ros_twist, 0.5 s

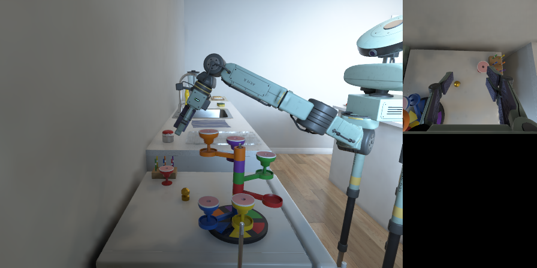R 932 112 1094, 50 0 -87, 0 -100 0, 69. Base. Camera 867 972 1292, -1 -97 -25, -100 1 0

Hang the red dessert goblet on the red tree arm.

twist: {linear: {x: 0.093, y: -0.103, z: -0.189}, angular: {x: 0.00, y: 0.00, z: 0.00}}
gripper: {position: 0.069}
cmd_vel: {linear: {x: 0.000, y: 0.000}, angular: {z: 0.000}}
